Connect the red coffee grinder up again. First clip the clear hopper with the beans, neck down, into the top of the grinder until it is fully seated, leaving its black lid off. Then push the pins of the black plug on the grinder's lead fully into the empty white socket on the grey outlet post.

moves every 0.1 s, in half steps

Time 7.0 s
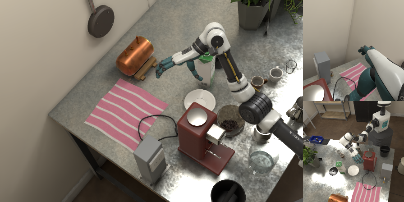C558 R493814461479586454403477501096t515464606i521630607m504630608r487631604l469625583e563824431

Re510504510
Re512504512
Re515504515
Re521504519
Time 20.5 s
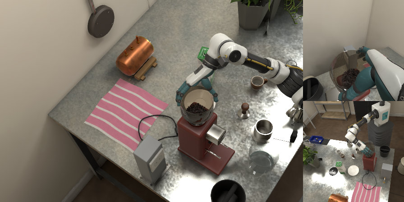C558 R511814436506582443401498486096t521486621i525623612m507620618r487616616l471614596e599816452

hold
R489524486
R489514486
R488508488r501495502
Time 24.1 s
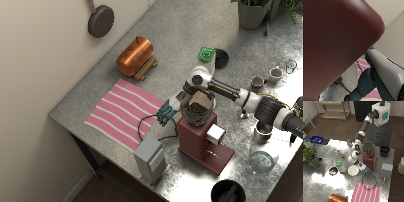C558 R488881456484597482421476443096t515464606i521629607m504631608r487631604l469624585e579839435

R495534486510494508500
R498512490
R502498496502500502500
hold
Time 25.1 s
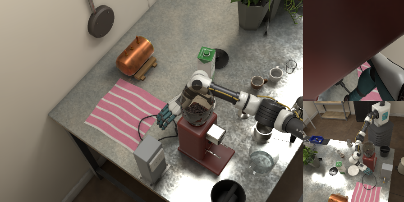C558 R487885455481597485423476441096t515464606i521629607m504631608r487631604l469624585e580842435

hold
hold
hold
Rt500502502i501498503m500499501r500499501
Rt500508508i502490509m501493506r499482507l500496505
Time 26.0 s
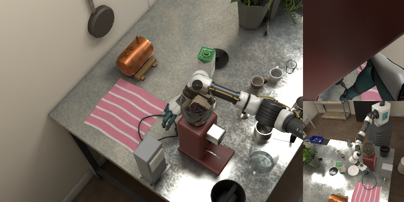C558 R487885455481597485423476441096t516485622i524609623m506610624r489543578l478542582e580842435

Rt499505502i500496502r501493480l502487470
Rr501499495
R504498496t500506502i500491502m500494500r501500497l501500495
R504514494t500511501i500485501m500487500
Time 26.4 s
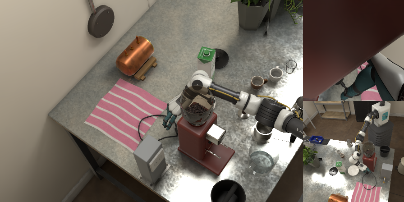C558 R487885455481597485423476441096t515490624i524601625m506603625r490540567l479539562e580842435

R506534490500498500500t500511501i500486501m500487500r500500499
R506548488t500512500i500489500m500488500
R504550488t500510500i500489500m500488500
R504544490t500512500i500489500m500488500
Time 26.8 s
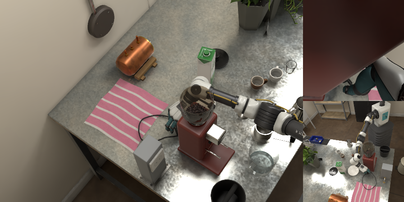C558 R488895454481597485423476441066t515505625i524585626m506587625r490540566l479539560e579844432

R504534494t500512500i500491500m500489500
R506528494t500506500i500499500m500498500
R506522494t501521497i499490499m500491498r500500498l500500498
R506514494t500503500i500498500m500498500r499500500l500500499
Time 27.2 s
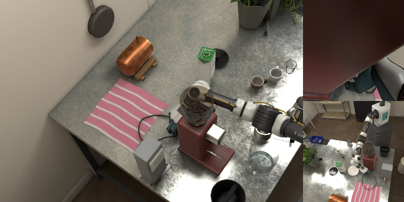C558 R488902453481597485423476441041t516521624i523576625m506577624r490540565l479539559e576845430

Rt501516497i499489498m500490498r500500499l500500499
Rt499493501i501503500m500502501r500500501l500500501
hold
Rt499490501i501506501
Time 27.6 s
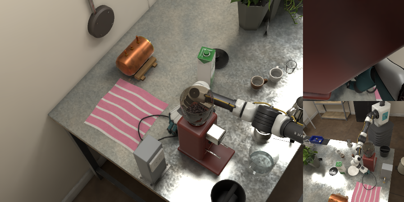C558 R488902453481597485423476441043t515518624i524577625m506577625r490540566l478539560e576845430

R504494496t500496500i500502500
Rt500506500i500495500m500496500
Rt500506500i500495500
Rt500506500i500495500m500495500
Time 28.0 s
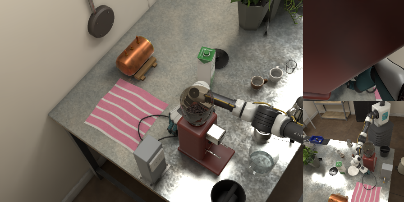C558 R488902453481597485423476441038t515521624i524574625m506574625r490540566l478539560e576845430

Rt500504500i500495500m500496500
Rt500504500i500495500m500496500
Rt500504500i500495500m500496500
Rt500499500i500501500m500496500
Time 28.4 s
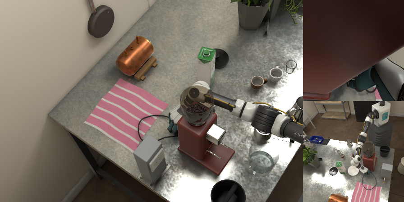C558 R488902453481597485423476441032t515523625i524571626m506569625r490540566l478539560e576845430

Rm500496501
Rm500496501
Rm500495500
Rm500494500
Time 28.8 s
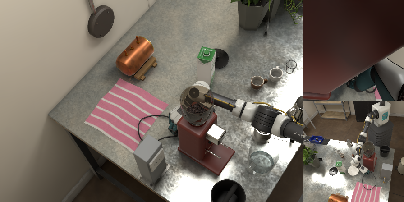C558 R488902453481597485423476441032t515521625i524572626m506565626r490540566l478539560e576845430

Rt501505499i499497499m500497498
Rt501517496i499492498m500493497r500500498l501500498
Rt502528492i498487497m499489494r500500497
Rt502529491i499487497m499487494l501500497
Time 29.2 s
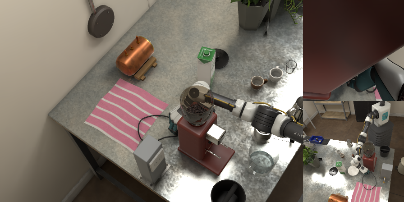C558 R488902453481597485423476441027t515525624i523569625m506564625r490540564l479539558e576845430

Rm499486494r500500497l501500497
Rr500500497
Rl501500498
Rr500500497l500500498
hold
Rr500501497l500500498
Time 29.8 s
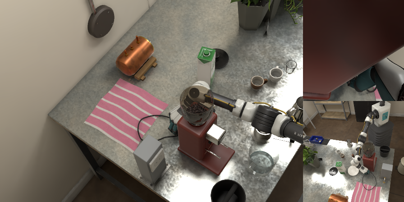C558 R488902453481597485423476441026t514525624i524568625m506564625r490540559l479539554e576845430

hold
R506494494
Rr500501498l500501499
hold
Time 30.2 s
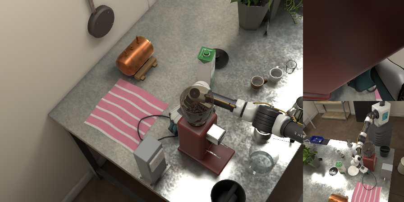C558 R488902453481597485423476441026t514525624i524568625m506564625r490541557l479540552e577845430

hold
R504478500t503528491i498488497r499501499l500501499
R504462502
R504446506
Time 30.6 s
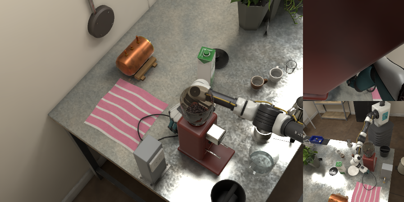C558 R488898454481597485423476441026t514525624i523568625m506564625r490542556l478541551e577845431

R506438508502498500500
R505422514
R507412516504498500500
R509398518506498502500
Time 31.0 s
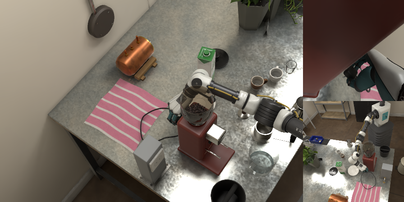C558 R488883457481597487424477439026t514525624i523568625m506564625r490542556l478541551e579841435

R509388520506498502500
R511384520506498502500
R511384518508500500500
R511384514512502500500
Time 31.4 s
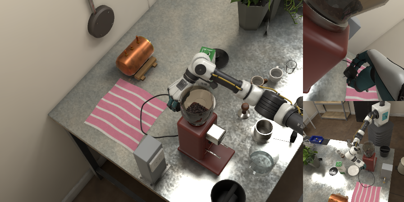C558 R489860462481598492425480438026t514525624i523568625m506564625r490542556l478541551e579834438

R510382510512502502500
R506382502514504505500
R500382494516506505500
R491384482518508507500
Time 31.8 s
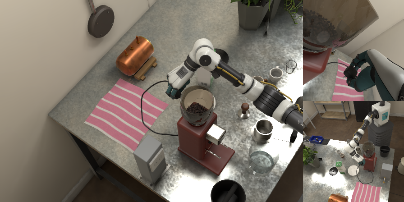C558 R489837464478597502423484438026t514525624i523568625m506564625r490542556l478541551e577827439

R481384471520512509500
R478390459522514511500
R474396449522516513500
R475404435523520515500
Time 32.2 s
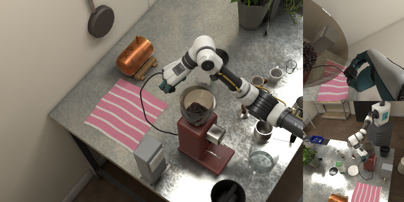C558 R484816456471594519418486444026t514525624i523568625m506564625r490542556l478541551e569824433

R475412425523524517500
R479426413523526519500
R486440405523528519500
R494462396519528521500
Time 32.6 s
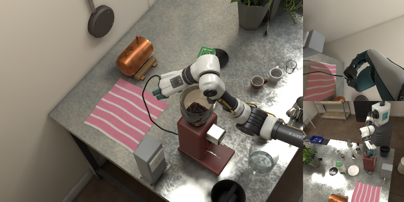C558 R480802439465585539411483458026t514525624i523568625m506564625r490542556l478541551e559828420

R502478390515528525500
R510494386509524528500
R515506384505520532500
R516514389500512538500
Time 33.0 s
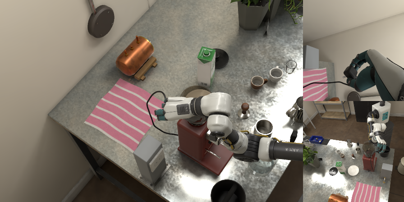C558 R481802417455575549411466471026t514525624i523568625m506564625r490542556l478541551e554842400

R516518391498506542500
R518520399496498544500
R516518407496492544500
R515518419496486544500
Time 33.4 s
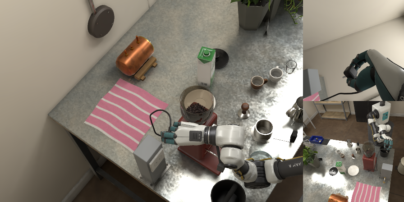C558 R483805397433559545426439470026t514525624i523568625m506564625r490542556l478541551e561860380

R515520427498484544500
R515522437498482542500
R516526441498482542500
R518524449496480540500
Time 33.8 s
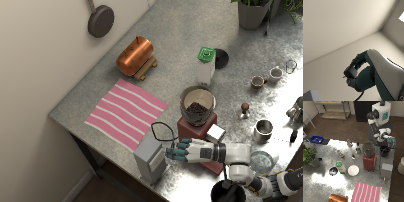C558 R485810384414537535451420465026t514525624i523568625m506564625r490542556l478541551e577875370

R522524453497480538500
R524522457497480538500
R528520461494480540500
R529516467490480542500
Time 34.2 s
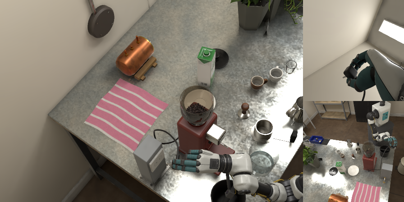C558 R490814375403514521478410463026t514525624i523568625m506564625r490542556l478541551e593885368

R531510473486482539500
R529504479485486537500
R525496483485488537500
R521490487485488535500
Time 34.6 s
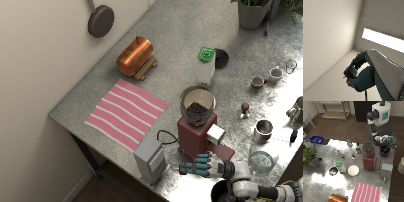C558 R495815372401491511506404473026t514525624i523568625m506564625r490542556l478541551e604888368

R516486495483492533500
R514480501479496533500
R510478504477496535500
R506474506475496535500
